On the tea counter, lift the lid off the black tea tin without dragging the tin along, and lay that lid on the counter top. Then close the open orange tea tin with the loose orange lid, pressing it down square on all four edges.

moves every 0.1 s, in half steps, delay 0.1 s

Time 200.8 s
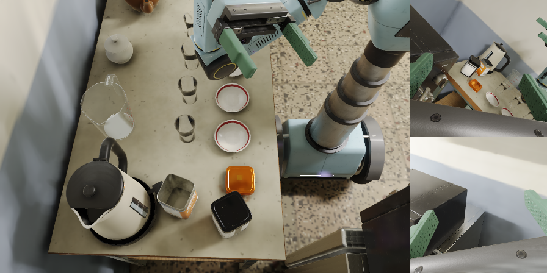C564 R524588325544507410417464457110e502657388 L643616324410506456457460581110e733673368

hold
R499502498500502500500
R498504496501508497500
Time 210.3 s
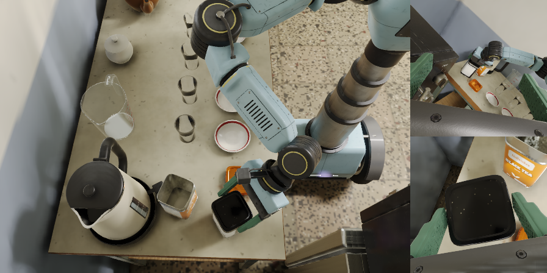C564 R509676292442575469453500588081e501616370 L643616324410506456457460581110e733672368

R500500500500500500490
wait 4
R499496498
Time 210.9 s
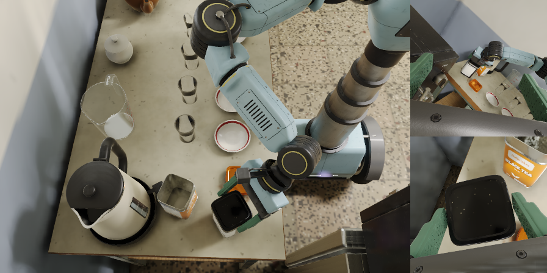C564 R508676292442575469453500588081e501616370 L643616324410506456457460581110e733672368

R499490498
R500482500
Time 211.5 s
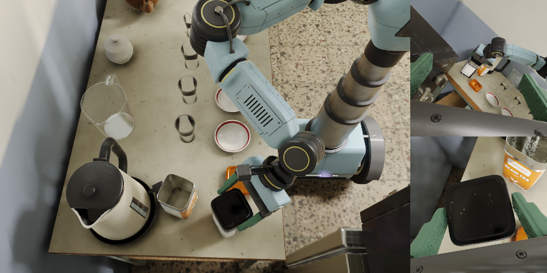C564 R508671292442575469453500588081e500615371 L643616324410506456457460581110e733672368

R489490519500508500500
R476496538500514500500
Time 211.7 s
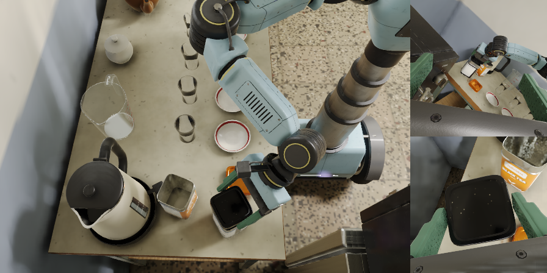C564 R508669293441575470455500589081e500614371 L643616324410506456457460581110e733672368

R466496557500522500500
R456492575500530500500
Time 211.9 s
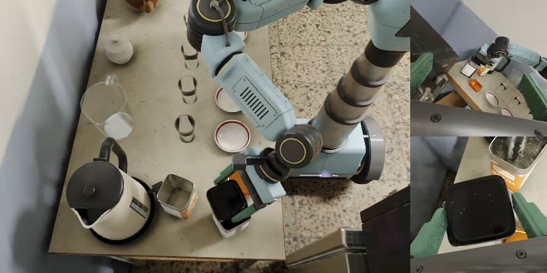C564 R505668298440575474461500592081e499614374 L643616324410506456457460581110e733672368

R448490585500534500500
R445492592502536499500
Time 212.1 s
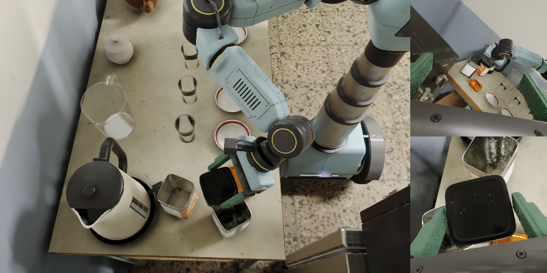C564 R500667306437575481472500596081e496615379 L643616324410506456457460581110e733672368

R448498590502536499500
R455522580501532502500
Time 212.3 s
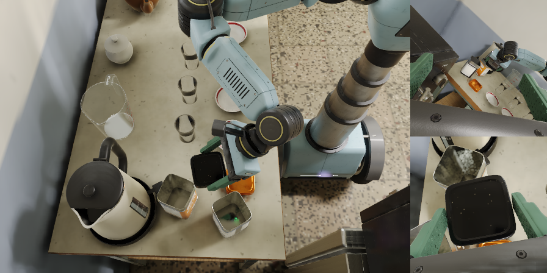C564 R494667316435576490485500599081e493616386 L643616324410506456457460581110e733672368

R463552565501526502500
R477578540502516499500
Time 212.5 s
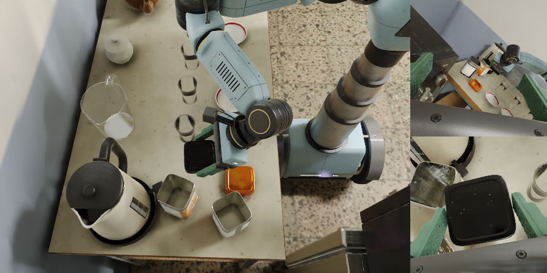C564 R490668323435575495494500600081e491618391 L643616324410506456457460581110e733672368

R492592515e500512491
R499596503500500500500e505510478
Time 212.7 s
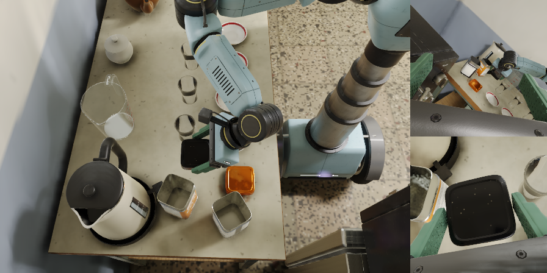C564 R487679328435576501501500600081e491620394 L643616324410506456457460581110e733672368

R500590500e507512474
R500574500
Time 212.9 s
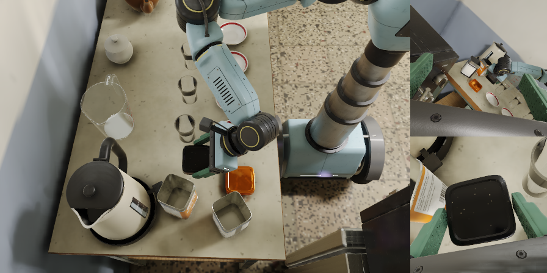C564 R487690328434575501501500600081e491621391 L643616324410506456457460581110e733672368

R500552500
R500534500
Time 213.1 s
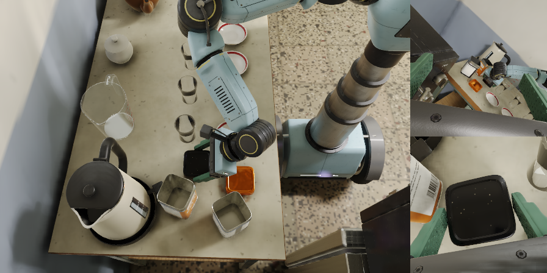C564 R487697328434575501501500600081e492622388 L643616324410506456457460581110e733673367

R501522502
R500512500
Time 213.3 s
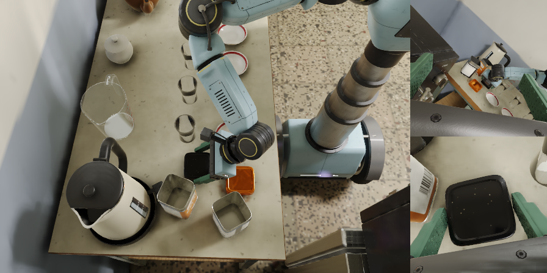C564 R487700328434575500500500600081e492623387 L643616324410506456457460581110e733673367

R500506500500500500516
hold
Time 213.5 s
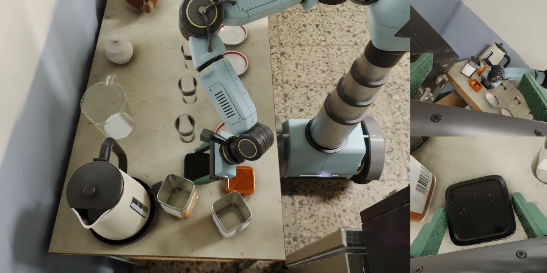C564 R487701328434575500500500600081e493624387 L643616324410506456457460581110e733673367

hold
hold
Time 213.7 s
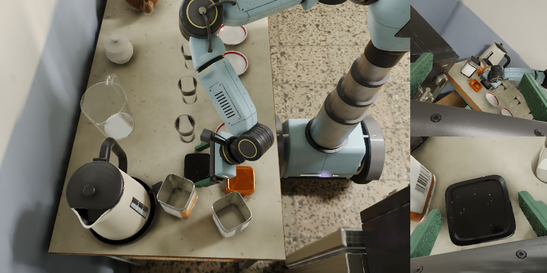C564 R487701328434575500500500600096e493624387 L643616324410506456457460581110e733673367

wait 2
R500490500
R502478499500498500513
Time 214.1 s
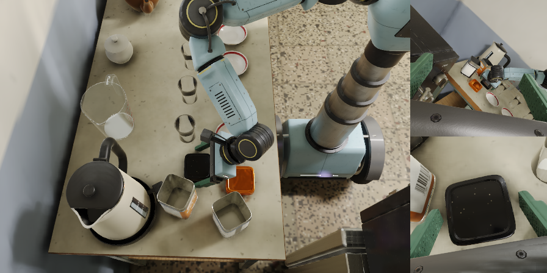C564 R487701328434575500500500600097e493624387 L643616324410506456457460581110e733673367

R507460496500490500500
R513450494500480500500
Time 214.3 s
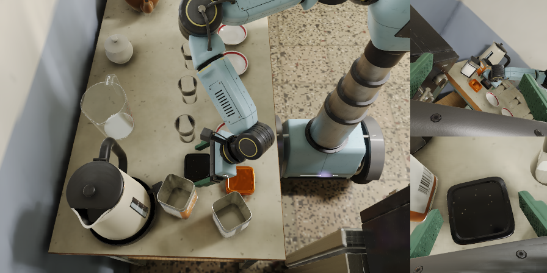C564 R487699328434575500500500600099e492623388 L643616324410506456457460581110e733673367

R518458491500468500500
R522472489500460500500
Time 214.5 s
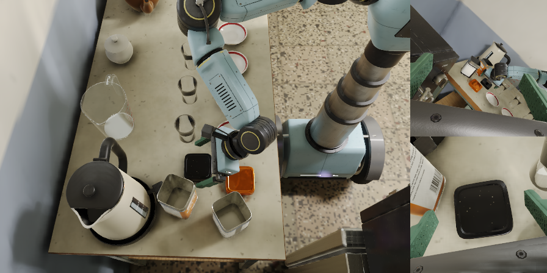C564 R489694327435576495493500600110e491622391 L643616324410506456457460581110e733673367

R526484489500456500500
R528492489501456497500
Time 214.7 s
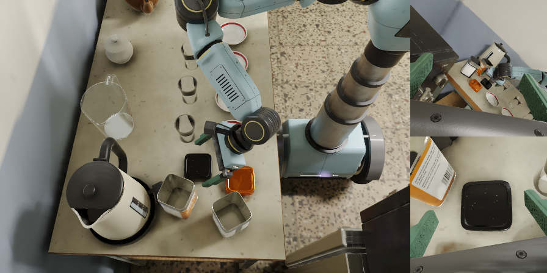C564 R491691326436575486478500598110e490622395 L643616324410506456457460581110e733673367

R526496489501456497500
R526498489500456500500
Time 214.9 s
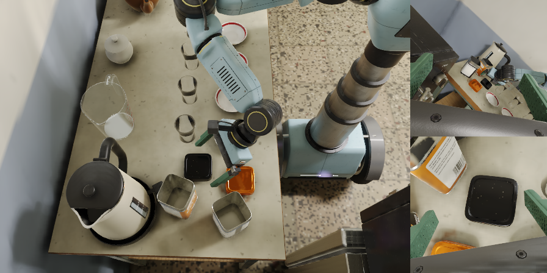C564 R493690325438576478466499594110e489622399 L643616324410506456457460581110e733673367

R529500490500456500500
R529498490499458498500
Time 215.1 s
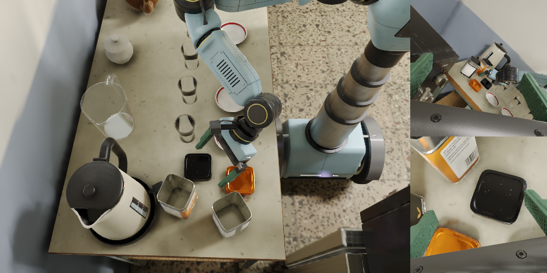C564 R497689324444576466447499585110e489622402 L643616324410506456457460581110e733673367

R529498490499456498500
R529498490499456498500
